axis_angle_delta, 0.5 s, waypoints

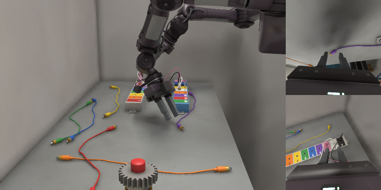R 647 -200 152, 61 5 -79, 9 -100 0, 27. L 389 204 44, -55 14 -82, -25 -97 0, 37. Base. Camera -12 1230 437, 43 -86 -28, -90 -44 -1

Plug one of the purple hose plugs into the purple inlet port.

right position: 0.0 0.0 0.0
left position: -3.6 1.1 -2.6
base: 0.0 0.0 0.0
